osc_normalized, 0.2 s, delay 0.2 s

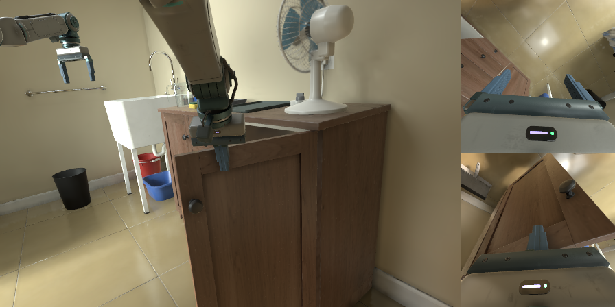R 301 -423 740, 37 2 -93, -5 100 0, 0. L 725 239 987, 0 0 -100, 0 100 0, 110. Camera -241 -540 922, 95 17 -27, 16 -98 -9

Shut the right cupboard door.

[0.292, 0.066, -0.002, -0.015, -0.084, -0.132, 1.00, 0.000, -0.001, 0.000, 0.000, 0.000, 0.000, -1.00]
